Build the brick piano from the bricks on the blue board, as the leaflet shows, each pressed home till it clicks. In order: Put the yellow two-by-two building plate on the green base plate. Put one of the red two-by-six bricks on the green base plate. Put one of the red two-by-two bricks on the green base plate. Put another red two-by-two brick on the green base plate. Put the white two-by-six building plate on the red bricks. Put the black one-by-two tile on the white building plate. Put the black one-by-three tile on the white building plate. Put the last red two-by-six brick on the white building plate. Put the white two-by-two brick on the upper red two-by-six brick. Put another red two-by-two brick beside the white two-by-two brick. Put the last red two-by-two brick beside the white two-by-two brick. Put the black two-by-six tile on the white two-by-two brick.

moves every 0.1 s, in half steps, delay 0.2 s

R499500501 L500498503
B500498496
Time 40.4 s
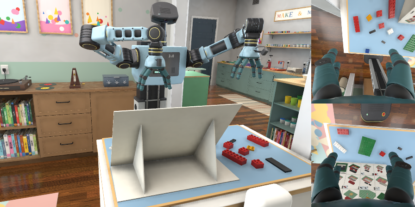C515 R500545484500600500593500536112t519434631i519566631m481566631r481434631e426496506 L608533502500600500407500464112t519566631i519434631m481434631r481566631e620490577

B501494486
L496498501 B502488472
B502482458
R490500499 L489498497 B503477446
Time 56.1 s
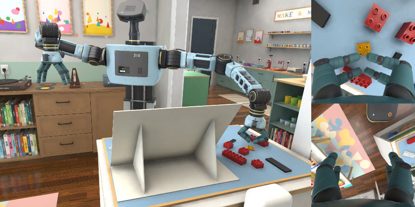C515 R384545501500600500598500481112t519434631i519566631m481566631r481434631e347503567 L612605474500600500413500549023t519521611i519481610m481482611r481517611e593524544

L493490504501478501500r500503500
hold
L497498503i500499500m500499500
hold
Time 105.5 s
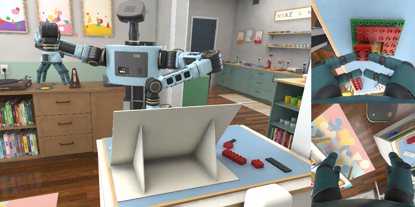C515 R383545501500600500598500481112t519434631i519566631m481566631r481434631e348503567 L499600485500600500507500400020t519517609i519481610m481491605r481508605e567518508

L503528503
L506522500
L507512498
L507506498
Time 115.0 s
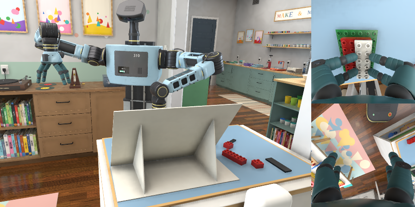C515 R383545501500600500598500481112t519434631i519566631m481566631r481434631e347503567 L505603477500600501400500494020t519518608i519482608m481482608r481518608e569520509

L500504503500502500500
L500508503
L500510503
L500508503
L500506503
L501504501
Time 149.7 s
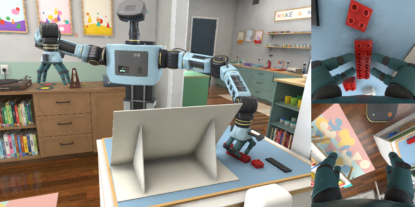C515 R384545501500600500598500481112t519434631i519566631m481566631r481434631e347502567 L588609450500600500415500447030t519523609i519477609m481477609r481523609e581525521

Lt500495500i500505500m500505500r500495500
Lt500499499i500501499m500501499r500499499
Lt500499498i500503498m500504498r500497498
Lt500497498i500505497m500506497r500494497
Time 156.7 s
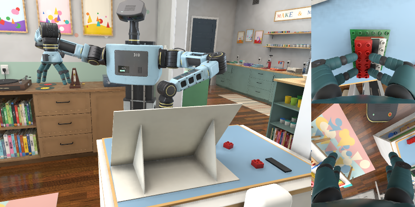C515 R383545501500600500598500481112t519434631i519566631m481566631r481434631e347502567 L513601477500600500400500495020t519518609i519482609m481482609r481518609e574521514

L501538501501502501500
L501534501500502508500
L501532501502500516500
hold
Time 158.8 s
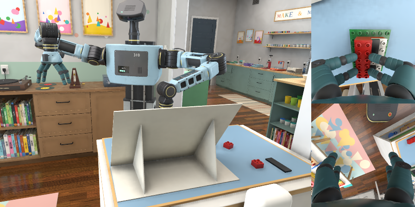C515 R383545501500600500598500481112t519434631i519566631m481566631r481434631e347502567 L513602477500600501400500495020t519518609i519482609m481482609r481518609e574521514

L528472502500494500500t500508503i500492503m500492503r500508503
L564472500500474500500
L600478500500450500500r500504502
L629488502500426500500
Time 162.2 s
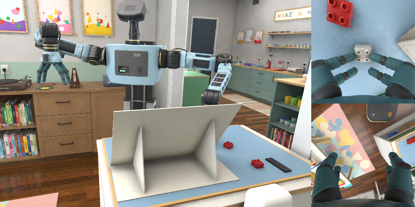C515 R383545501500600500598500481112t519434631i519566631m481566631r481434631e347502567 L562609477500600500445500417024t519519610i519479610m481482610r481517610e592524541

Lt500498499i500504498m500501499r500499499
Lt500496498i500506497m500502498r500498498
L499496501
L499490501i500505497m500502498
L500482500t500496499i500505498m500502499r500498499
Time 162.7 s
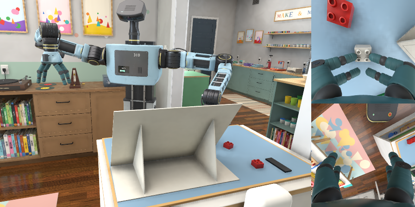C515 R383545501500600500598500481112t519434631i519566631m481566631r481434631e347502567 L562609477500600500445500417020t519518608i519481608m481487608r481512608e592524541

L501474501t500496498i500506497m500503498
L500470503t500495498i500507497r500497499
L499472501t500495497i500508496m500503498r500497498
L499478501t500494497i500509495m500503499r500497498
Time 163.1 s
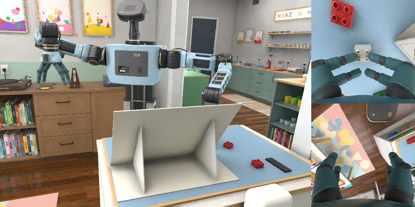C515 R384545501500600500598500481112t519434631i519566631m481566631r481434631e347502567 L562605477500600500445500417020t519517609i519481609m481490606r481511607e592523543

hold
hold
hold
L497478503500502500500
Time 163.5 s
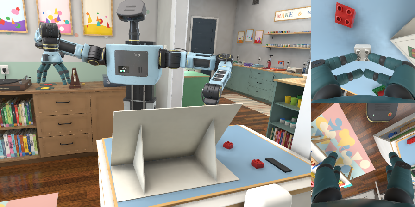C515 R383545501500600500598500481112t519434631i519566631m481566631r481434631e347502567 L562602477500600500445500417020t519517609i519481609m481493605r481508605e592523543

L487456504500508500500
L452444506500526500500
L410446510500548500500
L373462513500572500500
L356480516500588500500
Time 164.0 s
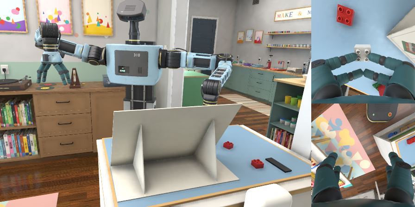C515 R384545501500600500598500481112t519434631i519566631m481566631r481434631e347502567 L557595477500600500437500422020t519517609i519481609m481493605r481508605e592523543

Re500500500 L350494516501594501500e459490413
L353500516501590501500
L369502515501572501500
L388506514500554500500
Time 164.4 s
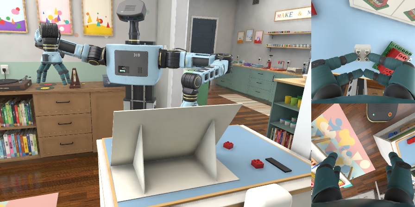C515 R383545501500600500598500481112t519434631i519566631m481566631r481434631e347502567 L532592479500600500407500464020t519517609i519481609m481493605r481508605e586521529

L422510511500532503500
L453514508
L479512505500504503500
L492508503
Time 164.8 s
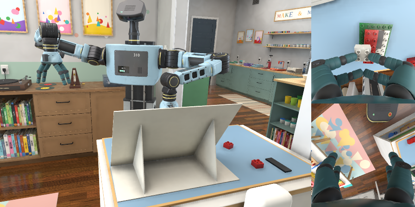C515 R383545501500600500598500481112t519434631i519566631m481566631r481434631e347502567 L514593481501600500400501495020t519517609i519481609m481493605r481508605e578521518

hold
hold
hold
L500504500
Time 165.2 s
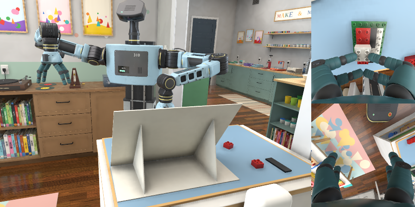C515 R383545501500600500598500481112t519434631i519566631m481566631r481434631e347502567 L512595481500600500400500495020t519517609i519481609m481493605r481508605e577521517

L500508500
L499510501
L500508503
L500506503
hold
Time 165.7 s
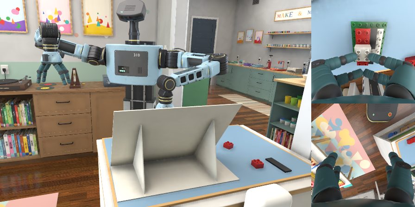C515 R383545501500600500598500481112t519434631i519566631m481566631r481434631e347502567 L512596481500600500400500495020t519517609i519481609m481493605r481508605e577522517

L501504501
hold
hold
L501500501
L501498501
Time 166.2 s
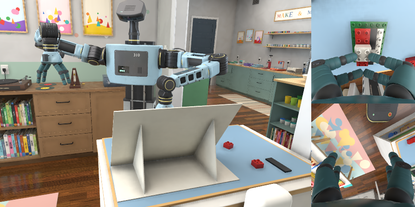C515 R383545501500600500598500481112t519434631i519566631m481566631r481434631e347502567 L512596481500600500400500495020t519517609i519481609m481493605r481508605e577522517

L501498501500502500500
L503498503
L501502504
L501506504
L500510503
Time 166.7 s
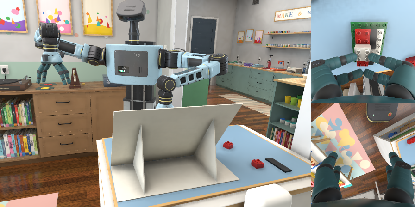C515 R383545501500600500598500481112t519434631i519566631m481566631r481434631e347502567 L512596481500600500400500496020t519517609i519481609m481493605r481508605e577522517

L500516503
L501520501
L501520501
L501520501
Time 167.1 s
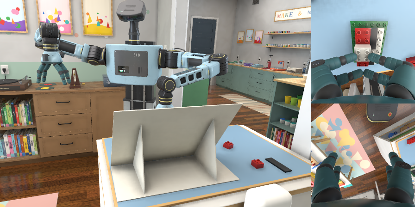C515 R383545501500600500598500481112t519434631i519566631m481566631r481434631e347502567 L512597481500600499400500496020t519517609i519481609m481493605r481508605e577522517

L501522501
L503522503
hold
L503516503
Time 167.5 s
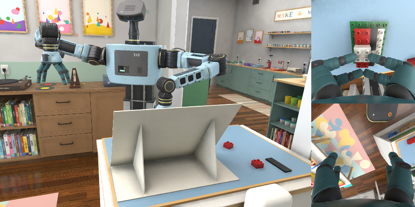C515 R383545501500600500598500481112t519434631i519566631m481566631r481434631e348502567 L512598481500600498400500496020t519516607i519480607m481493605r481508605e577523517

L503508503
L503504503
L503500503
hold
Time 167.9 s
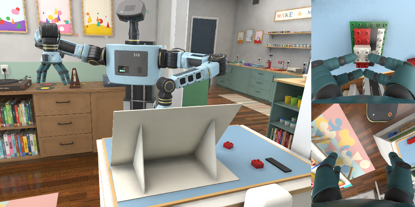C515 R383545501500600500598500481112t519434631i519566631m481566631r481434631e348502567 L512598481500600499400500496020t519517607i519480607m481493605r481508605e577523517

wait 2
L501500501t500497499i500505498
L501498501t500500499i500500499
L501494501t500502500i500498500m500498500r500502500
L503490503t500505500i500496500m500495500r500505500
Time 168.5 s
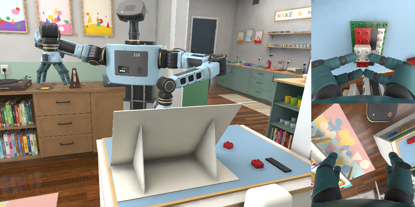C515 R383545501500600500598500481112t519434631i519566631m481566631r481434631e347502567 L512598481500600500400500496020t519517609i519481608m481493605r481508605e577523517

L510480501500498500500t500509503i500492504m500485503r500514503
L525472500500490500500t500508503i500493504m500484505r500516505
L559472491500466500500i500496502m500487505r500513505
L593478484500438500500m500492504
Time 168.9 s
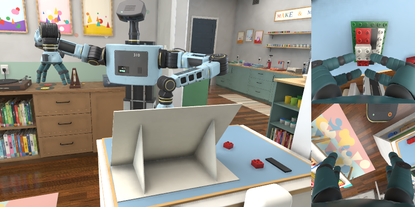C515 R383545501500600500598500481112t519434631i519566631m481566631r481434631e347502567 L513595481500600500400500495032t519524610i519476610m481484607r481516607e579522519

L613486481500410500500r500504502
L619494481500396500500
L613498481501388499500
L607500481501386499500m500499500
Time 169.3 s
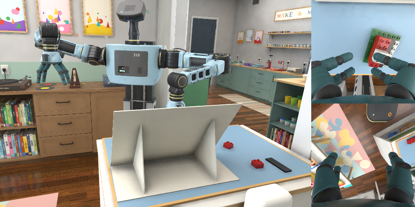C515 R383545501500600500598500481112t519434631i519566631m481566631r481434631e347502567 L529592478499600500410499457038t519527611i519473611m481474611r481526611e587522530

L603500483501386499500
L602500484499386499500
L602498484499386499500
L604500484500386497500
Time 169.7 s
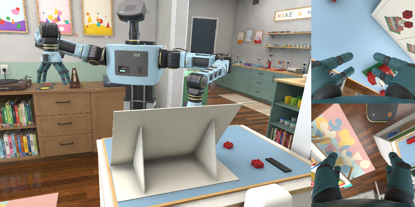C515 R383545501500600500598500481112t519434631i519566631m481566631r481434631e347502567 L548592475499600500459500409038t519527611i519473611m481473612r481527611e591522539

L611504483501388499500
L613508481501394499500
L603518483499414499500
L583528486499436499500
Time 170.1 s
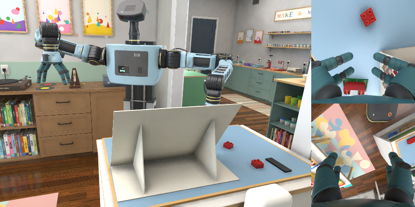C515 R383545501500600500598500481112t519434631i519566631m481566631r481434631e347502567 L567592472499600500528500404038t519527611i519473611m481473612r481527611e592522543

L552534492499462499500
L524534498
L506524500
hold
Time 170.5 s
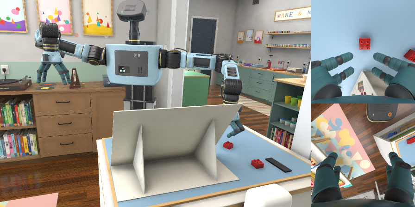C515 R384545501500600500598500481112t519434631i519566631m481566631r481434631e347502567 L581597469499600500561501421038t519527611i519473611m481473612r481527611e592523543

hold
hold
hold
hold
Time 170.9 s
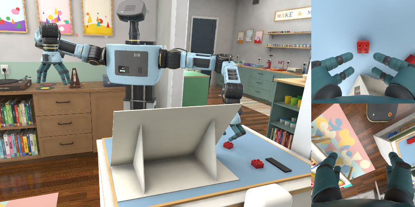C515 R384545501500600500598500481112t519434631i519566631m481566631r481434631e347502567 L581600469500600500562500421038t519527611i519473611m481473612r481527611e592523542

L497498503
hold
hold
L499498501
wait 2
L499510501
L500524503
L501536501
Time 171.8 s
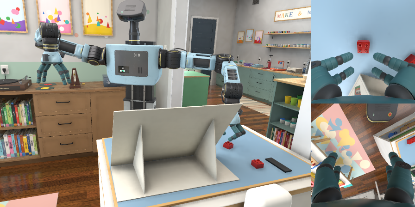C515 R384545501500600500598500481112t519434631i519566631m481566631r481434631e347502567 L581600469500600500562500421038t519527611i519473611m481473612r481527611e592523542

L501540501
L500536503
L500526503
L499514501
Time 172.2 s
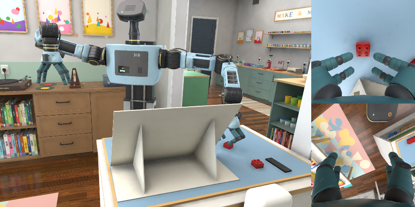C515 R384545501500600500598500481112t519434631i519566631m481566631r481434631e347502567 L581606469500600500562500421038t519527611i519473611m481473612r481527611e591524540

hold
hold
hold
Lt500496498i500504498m500503498r500497498
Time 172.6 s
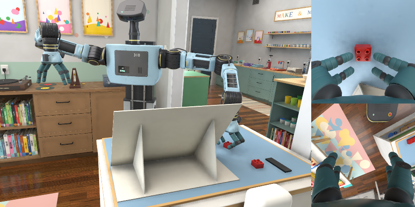C515 R384545501500600500598500481112t519434631i519566631m481566631r481434631e347502567 L581609469500600500562500421038t519527611i519473611m481473612r481527611e591525540

L500500503t500490498i500510498m500509498r500490498
Lt500490498i500510498m500510498
Lt500489499i500512499m500509499r500489499
Lt500500499i500500499m500506499r500494499
Lm500506499r500495499
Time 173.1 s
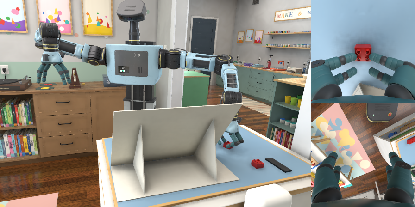C515 R383545501500600500598500481112t519434631i519566631m481566631r481434631e347502567 L581609469500600500562500421020t519518610i519482610m481482610r481517609e591525540

Lt500498498i500502498m500501499r500499499
Lt500495499i500506498m500503498r500497498
Lt500494497i500509496m500504496r500495496
Lt500493497i500510495m500505496r500494496
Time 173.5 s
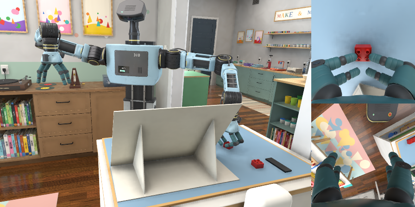C515 R383545501500600500598500481112t519434631i519566631m481566631r481434631e347502567 L581609469500600500562500421020t519518609i519481609m481486608r481513608e591525540

hold
L499494501m500502499r500498499
L499488501
L500478503
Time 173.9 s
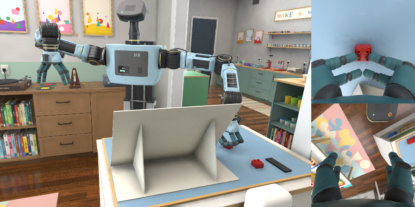C515 R383545501500600500598500481112t519434631i519566631m481566631r481434631e347502567 L581609469500600500562500421020t519517609i519481609m481491605r481508605e591525540

L500470503
L500468503
L499474501
L499484501501500499500
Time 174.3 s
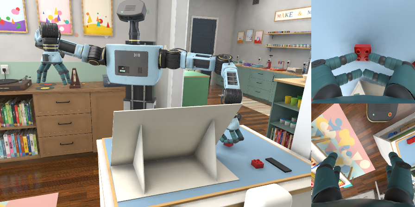C515 R384545501500600500598500481112t519434631i519566631m481566631r481434631e347502567 L581604469500600499562500421020t519517609i519481610m481491605r481507605e592524541

L499492501
hold
hold
L500478503
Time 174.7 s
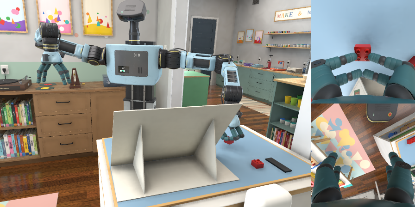C515 R384545501500600500598500481112t519434631i519566631m481566631r481434631e347502567 L581602469500600500562500421020t519517609i519481610m481491605r481507605e592524541

L496456501500496500500
L473430499500486500500
L443422498500472500500
L405434494500458500500
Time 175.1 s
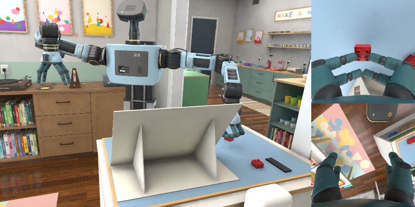C515 R384545501500600500598500481112t519434631i519566631m481566631r481434631e347502567 L580596469500600500564500423020t519517609i519481610m481491605r481507605e592523543

L377456492500448500500
L357478489501440501500
L351490489501436501500
L351496489500434503500e464500426
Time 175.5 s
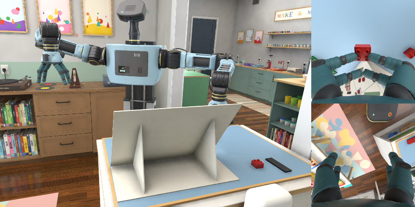C515 R383545501500600500598500481112t519434631i519566631m481566631r481434631e348502567 L561587467501600500584499445020t519517609i519481610m481491605r481507605e590522537

L353500491500434503500e455500423
L356500491500440503500e448500422
L360502492500448503500e441498420
L377502492499458501500e440502430
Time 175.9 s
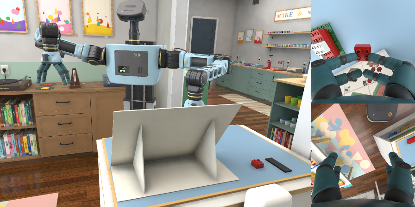C515 R383545501500600500598500481112t519434631i519566631m481566631r481434631e347502567 L535587465501600500598500482020t519517609i519481610m481491605r481507605e583523524

L399506494499470501500e448502444
Re500504497 L431510497499482501500e460506461
L459514499
L482510502
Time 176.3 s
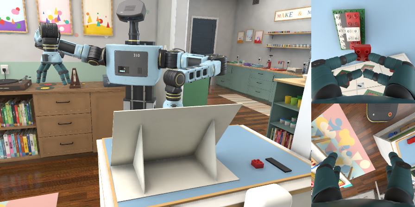C515 R383545501500600500598500481112t519434631i519566631m481566631r481434631e348503567 L516588463501600500600499503020t519517609i519481610m481491605r481507605e573523513

L493508502
hold
L499500501
hold
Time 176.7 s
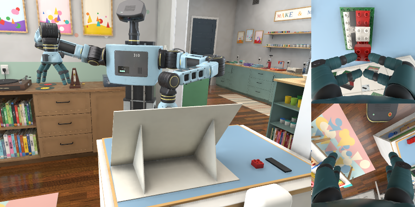C515 R383545501500600500598500481112t519434631i519566631m481566631r481434631e347503567 L513590463500600500600500504020t519517609i519481610m481491605r481507605e572524512

hold
L500506503
L500514503
L500520503
L501520501
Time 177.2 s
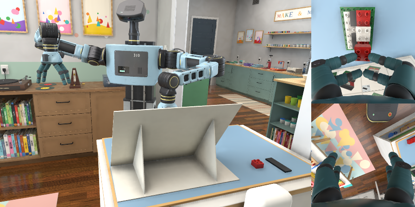C515 R383545501500600500598500481112t519434631i519566631m481566631r481434631e347503567 L513591463500600500600500504020t519517609i519481610m481491605r481507605e572524512

L501520501
L501520501
L500514506
L500508508
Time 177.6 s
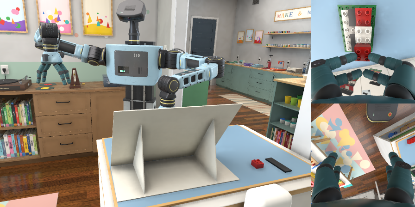C515 R383545501500600500598500481112t519434631i519566631m481566631r481434631e347503567 L513595463500600500600500504020t519517609i519481610m481491605r481507605e571525511

L500506508
L500506506
hold
L500504503
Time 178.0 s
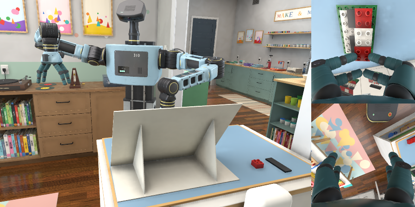C515 R383545501500600500598500481112t519434631i519566631m481566631r481434631e347503567 L513596464500600500600500504020t519517609i519481610m481491605r481507605e572526512

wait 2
L500500503
L500496503
L503496503
L503496503500502500500
L503500503
L501506501
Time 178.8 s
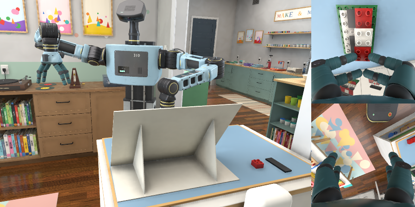C515 R383545501500600500598500481112t519434631i519566631m481566631r481434631e347503567 L513596464500600500600500504020t519517609i519481610m481491605r481507605e572526512

L500512503
L500516503
L500518503
L501522501
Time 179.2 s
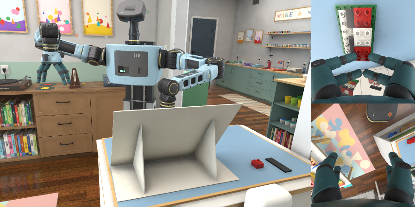C515 R383545501500600500598500481112t519434631i519566631m481566631r481434631e347503567 L513597464500600500600500503020t519517609i519481610m481491605r481507605e572526512

L501522501
L501524501
hold
hold
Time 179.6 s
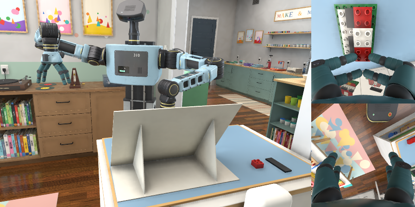C515 R383545501500600500598500481112t519434631i519566631m481566631r481434631e347503567 L513598464500600500600500503020t519517608i519481608m481491605r481507605e571527511

L501516501
L501508501
L501504501
L501498501
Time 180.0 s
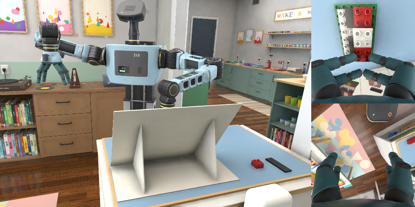C515 R383545501500600500598500481112t519434631i519566631m481566631r481434631e348503567 L513598464500600501600500503020t519517608i519481608m481491605r481507605e571527511

hold
hold
hold
L500498503t500497498i500505497
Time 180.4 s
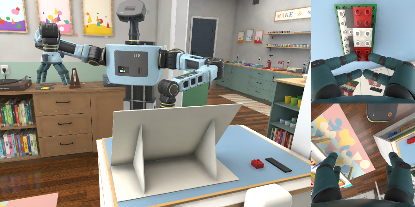C515 R383545501500600500598500481112t519434631i519566631m481566631r481434631e347503567 L513597464500600500600500503020t519517609i519481609m481491605r481507605e571527512

L500496503t500500499i500500499
L501494501t500502500i500498500m500498500r500502500
L501488501t500505500i500495500m500495500r500505500
L507476501t500509502i500492503m500487503r500514503
L520466503500498500500t500508503i500493503m500485506r500516506
